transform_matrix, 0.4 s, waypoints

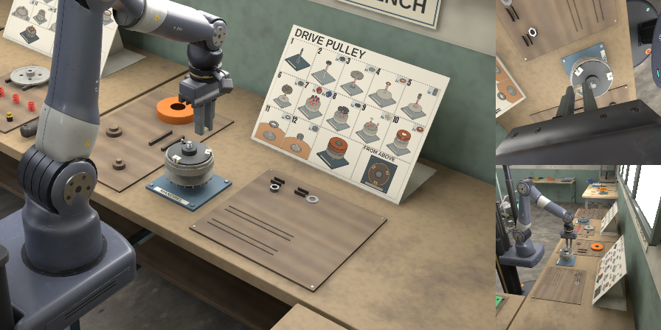R 444 -26 145, -1 -1 -100, -100 4 1, 17. Base. Camera -681 -969 1000, 68 49 -54, 61 -79 5
matrix: -0.041 -0.999 -0.006 0.444 -0.999 0.041 -0.007 -0.026 0.007 0.006 -1.000 0.145; gripper: 0.017
base: 0.000 0.000 0.000

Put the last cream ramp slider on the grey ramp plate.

matrix: -0.464 -0.886 -0.005 0.434 -0.886 0.464 0.002 0.022 0.000 0.005 -1.000 0.133; gripper: 0.011
base: 0.000 0.000 -0.001
